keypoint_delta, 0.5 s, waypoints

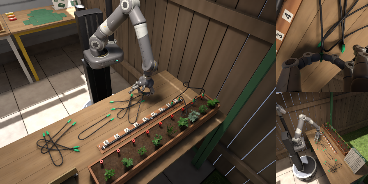R 84 978 965, -8 100 3, -94 -8 34, 5, tips 0 -17 159, 30 104 172, 0 12 161, -30 103 172. Base. Camera 1873, 3 70 71, 100 -4 0

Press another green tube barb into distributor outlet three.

R481344484494500499503501497t500515490i500496502m500476484r500497501 B500500500
